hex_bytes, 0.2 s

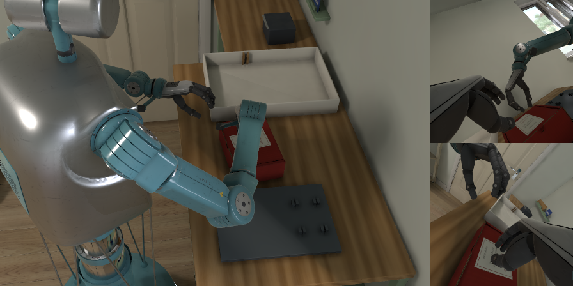R 94 1125 1092, 0 100 4, -1 -4 100, 16, tips 15 31 124, 21 62 125, 4 62 125. L -22 1077 1147, 72 63 -28, -66 75 -1, 43, tips 15 -18 125, 21 -76 125, 4 -76 125. Base. Camera 2049, 1 73 68, 100 -1 0

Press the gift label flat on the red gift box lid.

800800800800800800D4B8008008008008008008008008008008008008008008008D3800800800800800800800800800800800800
